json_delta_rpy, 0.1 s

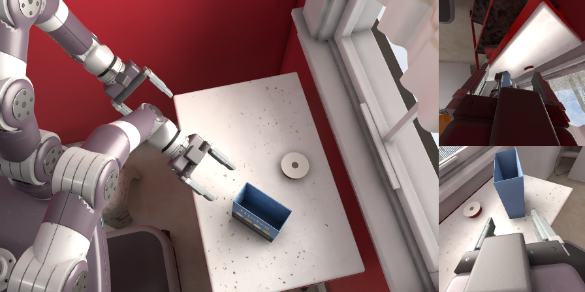R 427 113 875, 61 -63 -48, -72 -69 -2, 80. L 304 337 892, 53 -42 -73, 83 43 36, 94. Camera 369 -164 1784, 8 37 -92, 98 -22 0

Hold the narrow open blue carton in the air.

{"right": {"position": {"x": 4.1, "y": -5.4, "z": 0.1}, "grip": 0.80}}
